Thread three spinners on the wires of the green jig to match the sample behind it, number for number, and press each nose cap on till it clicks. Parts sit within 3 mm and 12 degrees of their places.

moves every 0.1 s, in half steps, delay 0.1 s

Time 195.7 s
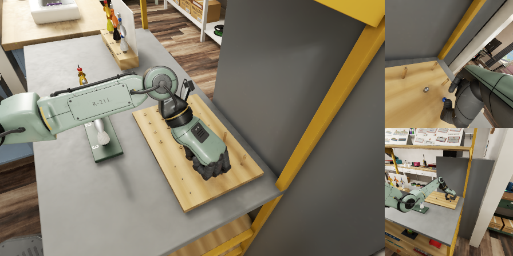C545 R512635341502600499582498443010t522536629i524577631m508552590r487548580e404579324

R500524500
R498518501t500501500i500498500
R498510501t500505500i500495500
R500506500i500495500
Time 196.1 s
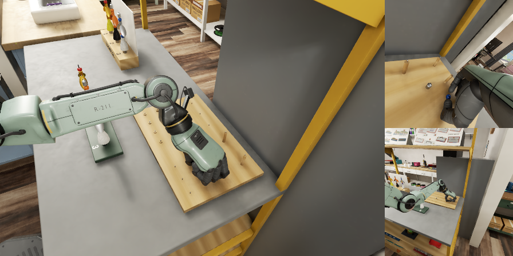C545 R512639341502600499582498443009t522536629i524576631m508552590r487548580e403579324

Ri500495500
Ri501495500
Ri500495500
Rt500502500i501495500
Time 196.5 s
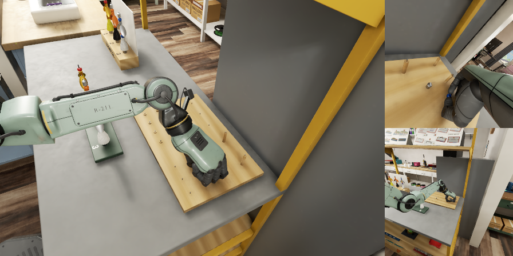C545 R512639341502600499582498443002t522541629i524570631m508552590r487548580e404578324

Rt500504500i500499500
Rt500500499i500498499
Rt501502498i501496498m500500498r500500498
Rt501504497i501493497m500499496r500500496
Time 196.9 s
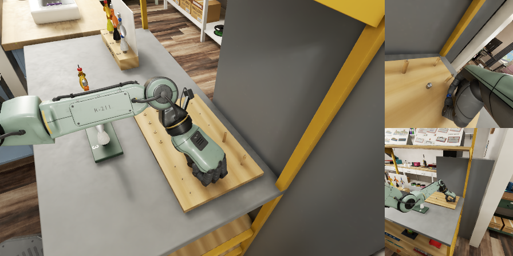C545 R512639341502600499582498443001t522541629i524570631m508552590r487548580e404579324

R498502501t501506497
Rt501506498m500500496r500500496
Rt501506498i501494498m500500496r500500497
Rm500500496r500500497
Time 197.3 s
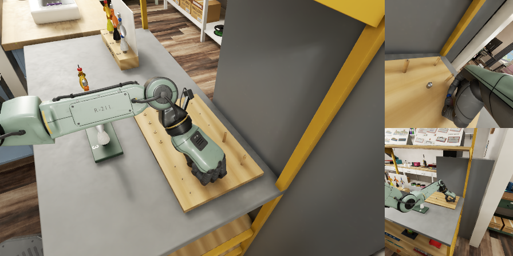C545 R512639341502600499582498443000t522542628i525568630m508552584r487548574e403579324

Rm500500496r500501497
R500500500
R500492500m500500496r500501497
R498480501
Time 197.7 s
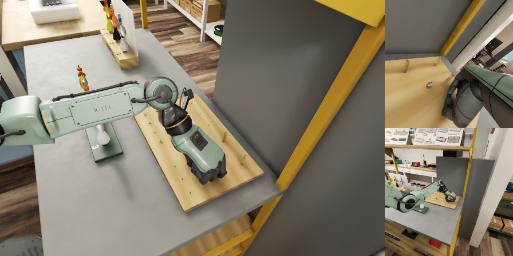C545 R512639341502600499582498443000t522542628i525568631m508552580r487549571e403579324

R498460501m500501497r500501497
R492444503500498500500
R477430508500492500500
R458424513500484500500m500501499r500502499
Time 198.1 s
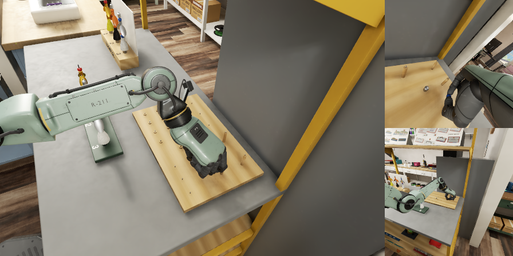C545 R511629342502600499583498444000t522542628i525567631m508553577r487550568e401580324

R441428519500478500500
R427440521499476503500
R419448524499474503500
R416452527501470502500
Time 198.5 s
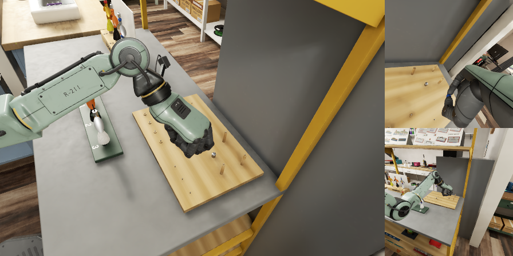C545 R494613346503600499592497461000t522542628i525567631m508554576r487552567e390587322

R412454527501468502500
R410456527499470503500
R408460528499470503500
R408464528501468502500
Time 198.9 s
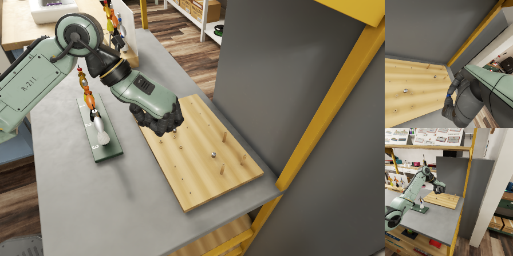C545 R475603352503600499599497483000t522542628i525567631m508554576r487552567e378593319

R408466528501468502500
R409468530499468504500
R409472530499468504500
R411480529501468502500
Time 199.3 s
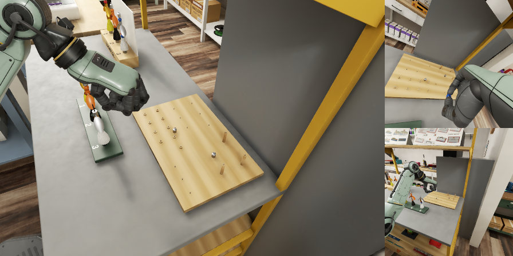C545 R457596358503600500600497504000t522542628i525567631m508554576r487552567e369596317

R424494525501474502500
R441508519501480502500
R463518511501486502500
R485522505
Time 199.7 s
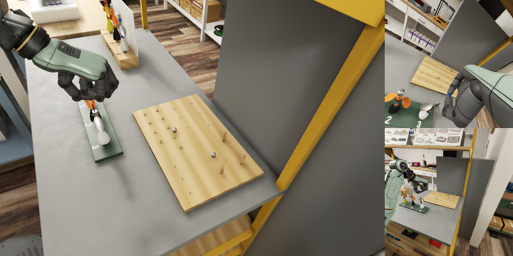C545 R441597363503600500597497523000t522542628i525567631m508554576r487552567e360598313

R496514501
R500506500501500502500
hold
hold
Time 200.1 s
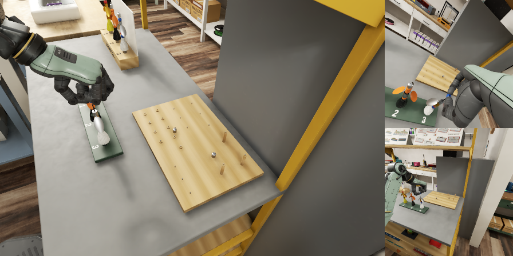C545 R440599363502600501597498524000t522542628i525567631m508554576r487552567e359599312

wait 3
R500502500
R500506500
R498510501
R498512501
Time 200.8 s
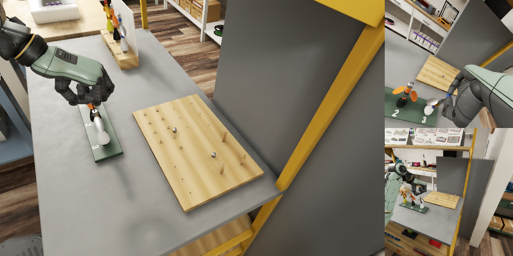C545 R440600363502600501597498524000t522542628i525567631m508554576r487552567e358599311

R500514500
R500518500t501504498i501496497
R500520500t500501499i500499499
R500520500t500499500i500501500
